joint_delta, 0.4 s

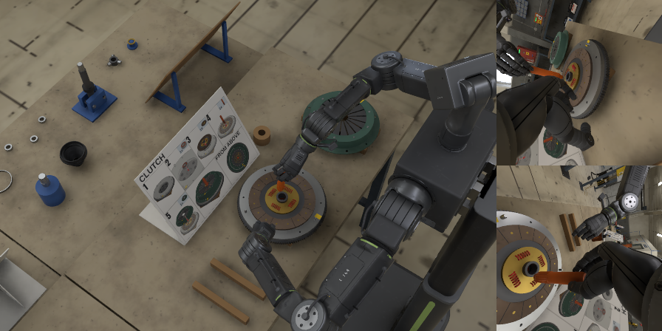R joints 61 21 -84 106 52 -48 -28, 444 107 203, 48 12 -87, -26 97 0, 15, tips 13 25 104, 17 52 105, 4 52 105, -10 46 102, -23 48 92. L joints 2 74 -31 110 99 -39 -91, 402 298 119, 39 1 -92, 1 100 2, 29, tips 13 -10 91, 13 -68 91, 5 -36 62, -8 -34 55, -18 -32 49. Torso joints 892. Base. Camera -35 920 1752, 32 -42 -85, -82 -58 -2

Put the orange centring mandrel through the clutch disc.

R489485497510470489526485t501520493i500487495m501494497r500500500 L487513519465573471406500t500500500i500500500m500499500r500500500l500499501 B500500500
